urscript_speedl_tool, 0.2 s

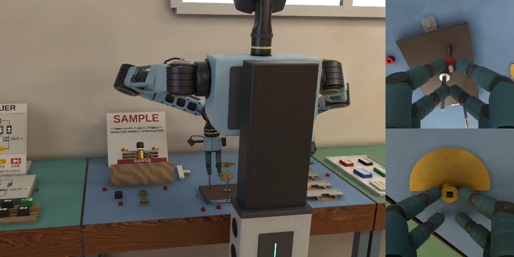R 525 648 1917, 3 100 7, -89 0 46, 18, tips 19 -17 130, 19 17 130, -19 15 130, -19 -15 130. L 90 571 1518, 9 100 0, 6 0 100, 10, tips 19 14 131, 19 -12 130, -19 -6 128, -19 6 128. Base. Camera 666, 0 26 96, 100 -2 0

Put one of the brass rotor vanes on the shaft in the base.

speedl(in_tool([0.000, 0.000, 0.000, 0.00, 0.00, 0.00]), a=5) # right
rq_move(250) # right
set_thumb([0.000, 0.017, -0.004]) # right
set_index([0.000, -0.022, -0.007]) # right
set_middle([0.000, -0.018, -0.006]) # right
set_ring([0.000, 0.018, -0.006]) # right
speedl(in_tool([0.001, 0.002, 0.004, 0.00, 0.00, 0.00]), a=5) # left
rq_move(255) # left
set_thumb([0.000, 0.000, 0.000]) # left
set_index([0.000, 0.000, 0.000]) # left
set_middle([0.000, 0.000, 0.000]) # left
set_ring([0.000, 0.000, 0.000]) # left
set_base([0.000, 0.000, 0.00])
